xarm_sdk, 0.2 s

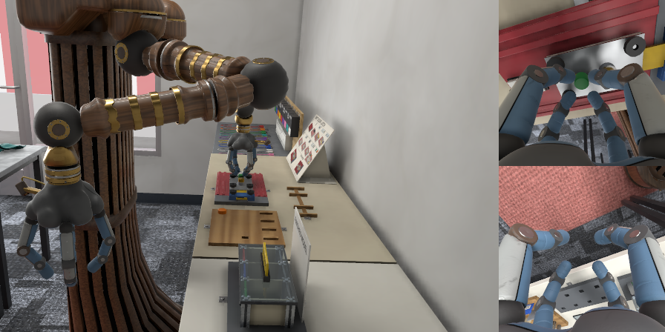R 47 -720 199, 0 0 -100, 94 34 0, 60, tips 0 -40 179, 40 0 179, 0 40 179, -40 0 179. L 403 320 80, 0 0 -100, 52 -86 0, 35, tips 0 27 178, 27 0 179, 0 -28 178, -27 0 179. Base. Camera 349 -1459 644, 5 96 -29, 100 -3 5
right.set_servo_cartesian([47.5, -720.2, 198.7, 179.9, 0.0, 110.1])
right.set_gripper_position(260)
right.move_thumb(0.0, -39.8, 178.7)
right.move_index(39.6, 0.0, 178.8)
right.move_middle(0.0, 39.6, 178.8)
right.move_ring(-39.7, 0.0, 178.8)
left.set_servo_cartesian([402.8, 320.5, 80.3, 179.8, -0.1, 31.2])
left.set_gripper_position(154)
left.move_thumb(0.0, 27.4, 178.2)
left.move_index(27.2, -0.4, 178.6)
left.move_middle(-0.2, -27.7, 178.1)
left.move_ring(-27.5, -0.2, 178.5)
base.move(0.0, 0.0, 0.0)

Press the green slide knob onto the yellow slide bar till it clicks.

right.set_servo_cartesian([47.7, -720.0, 198.8, 179.9, 0.0, 110.1])
right.move_thumb(0.0, -39.4, 179.0)
right.move_index(39.6, 0.0, 179.4)
right.move_middle(0.0, 39.6, 179.4)
right.move_ring(-39.6, 0.0, 179.4)
left.set_servo_cartesian([402.6, 320.7, 85.9, 179.8, -0.1, 31.2])
left.move_thumb(0.0, 27.5, 178.3)
left.move_index(27.3, -0.4, 178.5)
left.move_middle(-0.2, -27.6, 178.2)
left.move_ring(-26.9, -0.2, 178.5)
base.move(-0.1, 0.0, 0.0)
